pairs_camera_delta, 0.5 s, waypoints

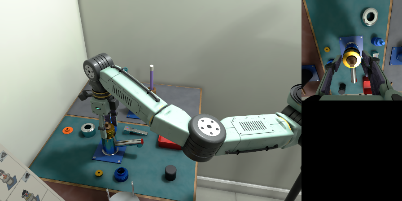R -153 95 922, 0 79 61, 26 -59 76, 56. Camera 1583, 0 -79 -61

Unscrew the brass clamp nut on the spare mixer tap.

position x=+0 y=-1 z=+0 rotation rx=+0.0 ry=-18.8 rz=-14.5 grip=-12
